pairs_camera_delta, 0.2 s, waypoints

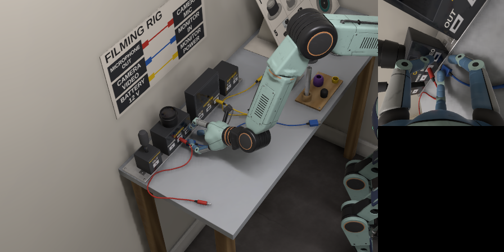R 18 26 1723, -67 -3 74, 45 78 44, 34, tips 0 -25 146, 22 12 147, -22 12 146. Base. Camera 1309, -9 -68 -73

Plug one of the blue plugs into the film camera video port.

position x=-2 y=+2 z=+4 rotation rx=+0.1 ry=+0.1 rz=+0.1 grip=+2 thumb thumb_x=+0 thumb_y=+0 thumb_z=+0 index index_x=+0 index_y=+0 index_z=+0 middle middle_x=-2 middle_y=+1 middle_z=+0 | base forward=+0 left=+0 turn_left=+0.0
